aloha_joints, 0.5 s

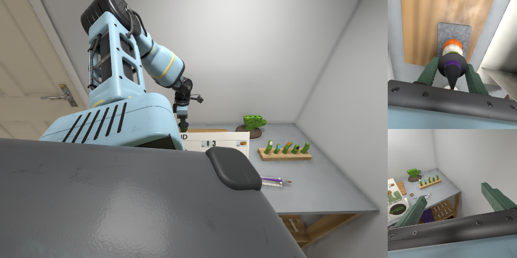R joints 85 44 -20 137 -110 81 19, 435 -141 506, 70 64 -31, 71 -66 23, 110. L joints 30 127 -63 102 -50 43 -45, 205 669 173, -1 1 -100, -25 -97 0, 53. Torso joints 458. Head 75 38. Camera 104 82 607, 20 76 -61, 97 -26 0
[0.528, 2.213, -1.099, 1.785, -0.874, 0.756, -0.780, 0.48, 1.488, 0.763, -0.357, 2.396, -1.918, 1.407, 0.336, 1.00, 0.458, 1.310, 0.663]

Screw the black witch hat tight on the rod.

[0.751, 2.137, -1.159, 1.768, -1.073, 0.894, -1.728, 0.35, 1.494, 0.759, -0.361, 2.395, -1.920, 1.411, 0.340, 1.00, 0.457, 1.309, 0.663]
